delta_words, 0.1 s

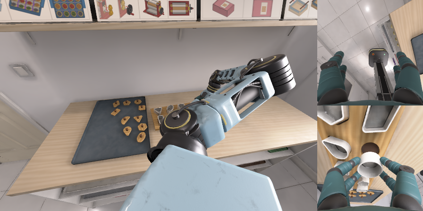R 278 486 513, -26 96 -11, 40 1 -92, 40, tips 19 -28 131, 19 28 131, -19 28 131, -19 -29 131. L -529 267 -97, 0 100 0, 34 0 94, 112, tips 19 66 131, 19 -66 131, -19 -66 131, -19 66 131. Base. Head -70 42. Camera 579, 0 67 74, 100 0 0

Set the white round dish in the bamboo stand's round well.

R right 4 down 1 away 1 tipaway 0 close 14t500511497i500482495m500482495r500518495 L left 1 B500500500 E500500
